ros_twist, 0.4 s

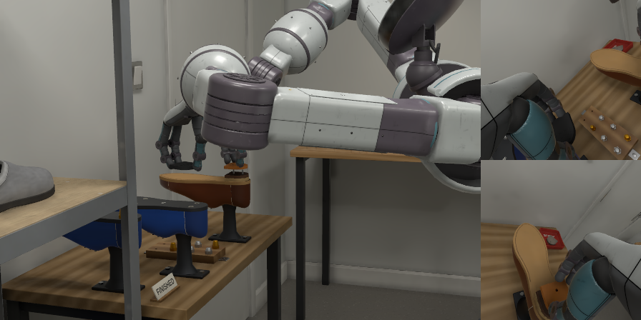R 605 -341 228, 1 0 -100, 52 -86 0, 38, tips 21 27 153, 30 83 154, 5 89 154. L 698 -105 261, 0 0 -100, -83 56 0, 48, tips 22 -23 153, 30 -91 155, 6 -92 154. Base. Camera 411 1650 567, 9 -98 -17, -100 -9 -1

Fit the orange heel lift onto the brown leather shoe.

right_twist: {linear: {x: 0.000, y: 0.000, z: -0.022}, angular: {x: 0.00, y: 0.00, z: 0.00}}
right_gripper: {position: 0.023}
right_thumb: {thumb_x: 0.000, thumb_y: 0.000, thumb_z: 0.000}
right_index: {index_x: 0.000, index_y: 0.000, index_z: 0.000}
right_middle: {middle_x: 0.000, middle_y: 0.000, middle_z: 0.000}
left_twist: {linear: {x: 0.000, y: 0.000, z: 0.000}, angular: {x: 0.00, y: 0.00, z: 0.00}}
left_gripper: {position: 0.033}
left_thumb: {thumb_x: 0.000, thumb_y: 0.000, thumb_z: 0.000}
left_index: {index_x: 0.000, index_y: 0.000, index_z: 0.000}
left_middle: {middle_x: 0.000, middle_y: 0.000, middle_z: 0.000}
cmd_vel: {linear: {x: 0.000, y: 0.000}, angular: {z: 0.000}}
